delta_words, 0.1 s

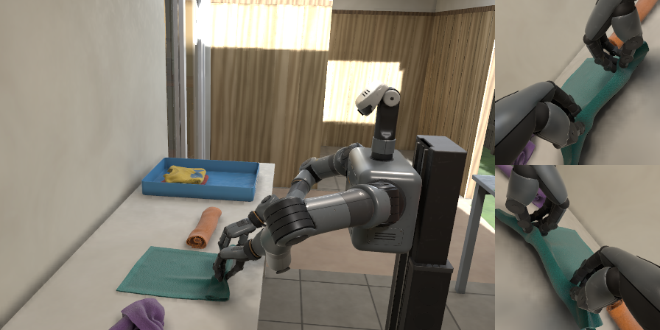R -38 755 1351, -26 97 2, -92 -24 -30, 1, tips 18 45 121, 25 62 125, 6 61 125, -13 54 121. L -45 755 1208, -25 97 1, 87 23 -43, 0, tips 18 -45 121, 25 -61 125, 6 -58 124, -13 -53 121. Base. Camera 1605, 1 30 95, 100 -3 0

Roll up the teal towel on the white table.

R right 9 down 4 tipright 3 close 1t503524487i498478491m500487494r500500500 L right 9 down 4 near 1 tipright 3t503476487i498521492m500508496r500499500 B500500500
